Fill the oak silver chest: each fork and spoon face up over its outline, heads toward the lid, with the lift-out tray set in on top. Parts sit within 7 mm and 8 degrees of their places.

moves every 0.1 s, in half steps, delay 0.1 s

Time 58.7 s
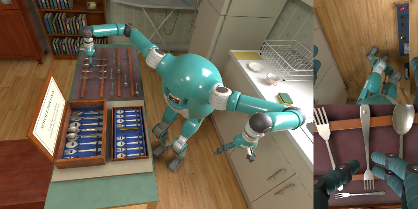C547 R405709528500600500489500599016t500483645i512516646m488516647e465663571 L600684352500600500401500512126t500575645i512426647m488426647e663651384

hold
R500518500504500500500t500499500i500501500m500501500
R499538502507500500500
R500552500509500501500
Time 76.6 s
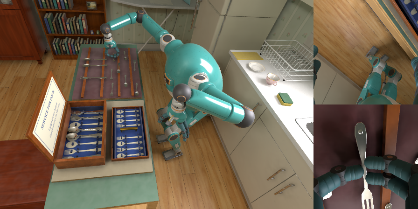C547 R433724578519598503597481516001t500489629i512506631m488507630e482659621 L534684383500600500420500559126t500575645i512426647m488426647e604651380

hold
hold
hold
R506488482
R513476459500504500500
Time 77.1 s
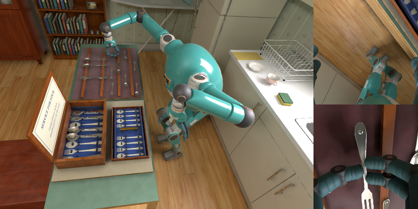C547 R433722578519598503597481516001t500489629i512506631m488507630e482658621 L534684383500600500420500559126t500575645i512426647m488426647e604651380

R521480429501510498500
R528490407501518498500e467500469
R530496399500526496500e465500465
R531498397500532496500e463504461
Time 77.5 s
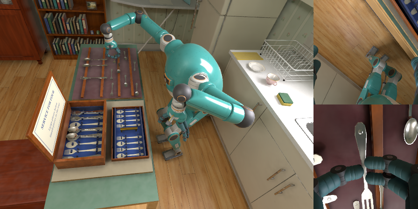C547 R438719564520598502598480509001t500489629i512506631m488507630e478658617 L534684383500600500420500559126t500575645i512426647m488426647e604651380

R531500397500534496500e464504460
R531500397500534496500
R533500398499536495500
R533500398498536496500
